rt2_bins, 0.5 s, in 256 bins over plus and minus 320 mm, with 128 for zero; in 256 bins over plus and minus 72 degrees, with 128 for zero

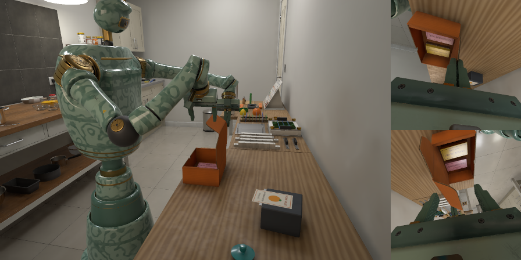R 483 -119 288, -1 52 -86, -100 1 1, 73. L 545 146 192, -1 -50 -86, 100 0 -1, 2. Base. Camera 651 -992 500, -21 94 -28, 98 22 -3

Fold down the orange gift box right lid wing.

0 148 107 114 128 128 128 85 128 128 128 128 128 128 255 128 128 128
